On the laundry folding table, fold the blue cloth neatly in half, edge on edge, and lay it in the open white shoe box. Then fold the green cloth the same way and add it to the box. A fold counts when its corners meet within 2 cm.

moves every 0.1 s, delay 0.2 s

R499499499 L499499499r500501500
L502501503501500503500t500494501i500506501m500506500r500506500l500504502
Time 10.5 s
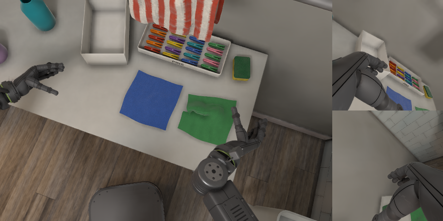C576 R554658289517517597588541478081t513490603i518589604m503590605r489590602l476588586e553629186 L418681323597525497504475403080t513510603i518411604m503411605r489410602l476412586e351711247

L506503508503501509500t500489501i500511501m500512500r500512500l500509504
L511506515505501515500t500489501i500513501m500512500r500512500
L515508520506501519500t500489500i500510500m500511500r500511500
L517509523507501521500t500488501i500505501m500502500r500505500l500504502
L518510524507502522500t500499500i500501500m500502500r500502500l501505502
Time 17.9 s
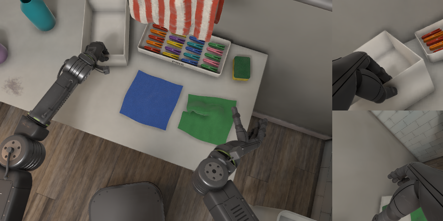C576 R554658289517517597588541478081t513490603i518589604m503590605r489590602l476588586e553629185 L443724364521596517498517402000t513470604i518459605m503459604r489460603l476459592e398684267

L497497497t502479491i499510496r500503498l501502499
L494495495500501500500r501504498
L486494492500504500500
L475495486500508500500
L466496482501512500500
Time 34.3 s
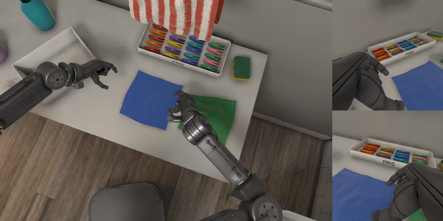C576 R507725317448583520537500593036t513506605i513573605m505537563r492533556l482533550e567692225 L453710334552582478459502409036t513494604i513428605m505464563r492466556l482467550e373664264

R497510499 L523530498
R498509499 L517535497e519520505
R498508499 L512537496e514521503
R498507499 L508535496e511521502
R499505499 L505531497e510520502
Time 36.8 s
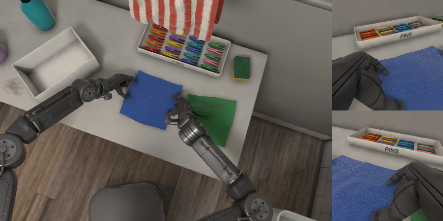C576 R506740318448583521538500593036t513506605i513573605m505537563r492533556l482533550e564702225 L466740334555581478463500407036t513494604i513428605m505464563r492466556l482467550e387682267

R499507498
L499503499
Lt499500500i499499500
R499503500t497499500i499499500
Lt498500500
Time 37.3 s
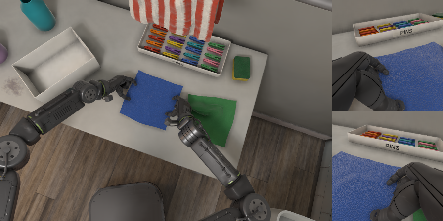C576 R506743318448583522537499593036t515507605i513574605m505537563r492533556l482533550e564704225 L466743334555581478463500407035t514494604i514428605m505464563r492466556l482467550e388685267

Rt496499500
Rt497505500i499495500 L500502499t499495500i499505500
Rt498504500
R499502499 L500501499
Ri499495500 Lt498495500i499505500
Rt498504500i500495500 Li499505500
Rt498500500 Lt498496500
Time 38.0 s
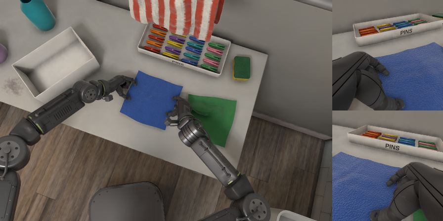C576 R506743318448583522537499593035t514506605i513571605m505537563r492533556l482533550e564704225 L466743334555581478463500407032t514491604i513429605m505464563r492466556l482467550e388686267

Ri500495500 Lt499496500i500505500
Rt498499500i499495500 Lt499496500
Lt499496500i500505500
Ri499495500 Lt498496500i499505500
Lt498496500
Ri500495500 Lt498496500i499505500
Ri500495500 Lt499495500i500506500
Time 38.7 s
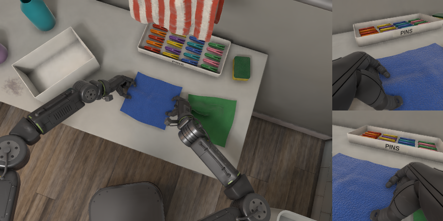C576 R506743318448583522538499593033t514507605i513567606m505537563r492533556l482533550e564704225 L466743334555581478463500407024t514486605i513435606m505464563r492466556l482467550e388685267

R499502499i500495500 L499501498i500506500
R499501499i499494500 L499500498t499495500i500506500
Lt499495500i500507500
Ri499494500 Lt499495499i500507499
Ri500493500 Lt499494499i500507499
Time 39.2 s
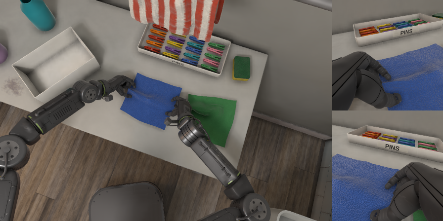C576 R506743318448583522538499593031t514506605i513563606m505537563r492533556l482533550e564704225 L466742334555581478463500407017t514482605i513440606m505464563r492466556l482467550e388685267

Ri500492500 Lt499494500i500507500
Ri500492499 Lt499496500
Ri500491499 Lt499496500i500505500
Ri500492499 Lt499495500i500507500
Ri500494500 Lt499495500i500507500
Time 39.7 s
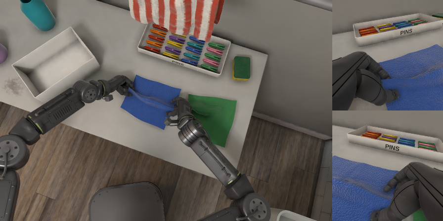C576 R506742318448583522538499593028t514506605i513556606m505537563r492533556l482533550e564704225 L466742334555581478463500407006t513475605i514449606m505464563r492466556l482467550e388685267

Ri500494500 Lt499495500i501507499
Ri501494500 Lt499494500i501508498
Ri501493500 Lt499494499
R499501498i501493499 Lt499493499
R499500499i501494499 L500500499i501504499
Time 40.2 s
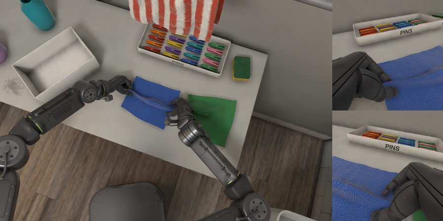C576 R506742318448583522538499593023t514506605i514547606m505537563r492533556l482533550e564704225 L466742334555581478463500407000t514471605i514456606m505464563r492466556l482467550e388685267

R499500499i501494499 Lt500481492i503518492m500500498r500500498l500500498
Rt499511499i501492497m500500499r500500499 Lt503467483i507531482m500500497
Rt501527495i504479488m500500497r500500498l500500498 Lt505459474i509539471r500500497l501500498
Rt502542487i507470477r500500497 Lt504463478i508535476m500500497l501499498
Rt503539484i507473476m500500497 Lt503468483i507530481m500500497r500500498
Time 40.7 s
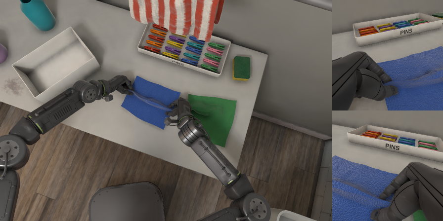C576 R506743318448583521538500593013t514510605i515535603m505537562r492533555l482533550e564704225 L466743334555581478463500407000t514469605i514457605m505464561r492467554l482467549e388685267

Rt502528490i505481485m500500497r500500498l501500498 Lt502472486i506527485r500500498l501500498
Rt502527491i504482487r500500498 Lt501478491i504520490m500500497r500500498l500500498
Rt502524492i503486490m500500497r500500498l501500498 Lr500500498
R500498499t502525492i503485489r500500498l500500498 L499497499t501480492i504519491m500500497r500500498l500500498
R500491499501500499500m500500497r500500498 L499490499502500500500t500482494i503517493r500500498
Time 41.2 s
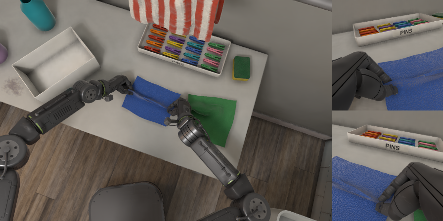C576 R506743318448583522538500593000t513521604i516530600m505537558r492533552l483533547e564704225 L466742334555581478463500407000t514469605i514457606m505464557r492467551l482467546e388685267

R500483499502500499500r500500498l500500498 L499482499503500499500t500484494i503516493m500500498r500499498l500499498
R499475499504500498500t503523492i503486490m500500498r500501498 L499475500504500499500i503515494m500499498
R500469501505500498500t503520494i503487492m500501498l500501499 L500469501504500498500t500485494r500499499
R502463504505500498500t503519494i503488492l500501499 L500463504505500498500r500499499l500499499
R504458507506500498500t503518495i502489493r500501499e502492503 L501458507506500497500t500485495i502514495e499479500
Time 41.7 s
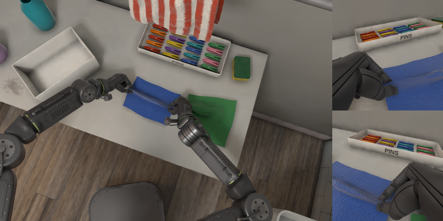C576 R506738318449583524538497593000t511522604i516531601m505537554r492534549l482533544e564702225 L466737334555581480463503407000t514469605i514457606m505463553r492466548l482466544e386682267

R505454509507500498500l500501499e502486506 L502454510507500497500
R504458507507500497500t503517495i502490494e503487504 L502458509507500497500t500483494i502514494r499499499
R502471503507500497500r499501499 L500472504507500497500t500481494
R499490496508500497500 L497490496508500497500t501480493i497514493
R496509487509500497500 L493509487509500497500t504478492i503517492
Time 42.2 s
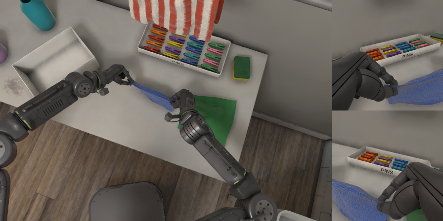C576 R508722322452582530538488592000t511522604i516531601m505538553r492535548l482535543e566697226 L467722338558580487463511408000t511470605i517459605m505463553r492465547l482465543e385673267

R493522478510500496500i502491494r500501499 L490521479510500496500t505476491i504519491r500499500
R489527470510499496500 L487526471511500496500t505476491i504520490
R487528466511499496500r500501500 L485527466511500495500
R486527464511499496500t503516495 L485527464511500496500
R487527465511499496500 L484527464510500496500e484500497
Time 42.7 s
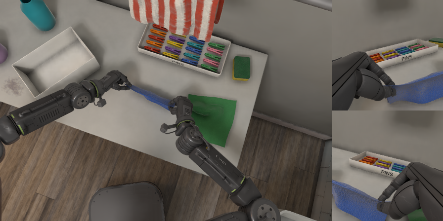C576 R505726316456580541537475589000t511522604i516531601m505538553r491536547l482535543e567696222 L465726332562578497464525410000t510469605i514458605m505463553r491464547l482465543e379671266

R488526467510500496500 L485526467510500496500
R489525470509500496500e494528474 L486525470509500496500e478520496
R491521473508500497500i502491495 L488522474508500497500e479524496
R493517478507500497500 L491518479506500498500e484522497
R496511485 L494511486e488516497
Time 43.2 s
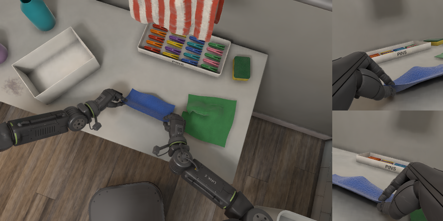C576 R500736304460576551535460585000t511523604i516531601m505538553r491536547l482535543e566704213 L460736320567574508466539414000t510469605i514458605m505463553r491464547l482465543e373669265

Le495509499
R499503495
hold
R500501498
hold
